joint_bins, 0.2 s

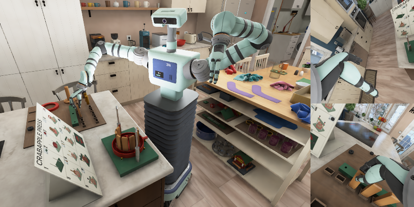R joints 77 88 -97 107 62 -35 99, 511 -360 96, 12 32 -94, 94 -34 0, 5, tips 13 32 105, 18 50 106, 3 48 105. L joints 53 134 -18 122 140 -92 79, 311 390 423, 0 0 -100, -91 -42 0, 81, tips 13 10 103, 18 -89 104, 3 -90 105. Torso joints 332. Base. Camera 924 603 644, -68 -54 -49, -63 78 1

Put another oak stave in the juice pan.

130 130 128 129 132 127 125 0 128 128 128 128 128 128 128 128 128 128 128 128 128 128 128 128 255 128 128 128 128 128 128 128 128 128 128 128 128 128
